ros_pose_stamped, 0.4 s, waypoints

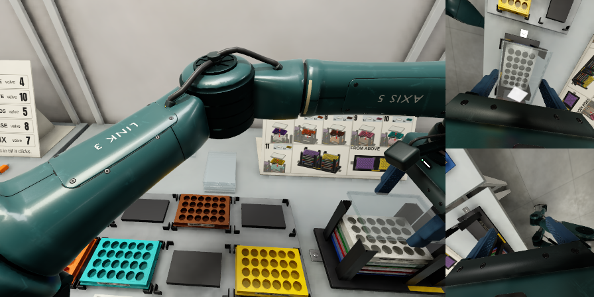R 260 -403 166, 0 1 -100, -100 -5 0, 104. L 399 -169 152, 1 3 -100, 96 29 1, 85. Base. Head 21 39. Camera 110 30 444, 73 27 -62, 35 -94 0
right_pose: {position: {x: 0.2600, y: -0.4026, z: 0.1660}, orientation: {x: -0.726, y: 0.687, z: 0.001, w: 0.003}}
right_gripper: {position: 0.1036}
left_pose: {position: {x: 0.3989, y: -0.1688, z: 0.1517}, orientation: {x: -0.595, y: -0.804, z: -0.012, w: 0.006}}
left_gripper: {position: 0.0849}
base: {forward: 0.0000, left: 0.0000, turn_left: 0.000}
head: {pan: 0.359, tilt: 0.673}

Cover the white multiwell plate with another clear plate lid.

right_pose: {position: {x: 0.2600, y: -0.4018, z: 0.1661}, orientation: {x: -0.729, y: 0.684, z: 0.005, w: 0.003}}
left_pose: {position: {x: 0.3975, y: -0.1743, z: 0.1501}, orientation: {x: -0.593, y: -0.805, z: -0.012, w: 0.003}}
left_gripper: {position: 0.0759}
base: {forward: 0.0005, left: 0.0003, turn_left: 0.000}
